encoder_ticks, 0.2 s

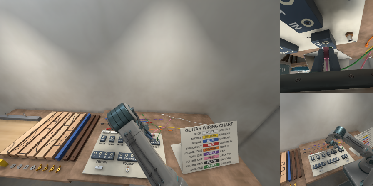R joints -51 54 -31 102 -11 62 137, 467 89 70, -20 -70 -68, 96 -27 -1, 11. Torso joints 586. Base. Camera 12 155 770, 85 5 -53, 6 -100 0
1463,2658,1694,3210,1926,2755,3610,11,586,0,0,2048

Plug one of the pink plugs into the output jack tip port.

1464,2653,1694,3214,1928,2750,3607,0,585,0,0,2048
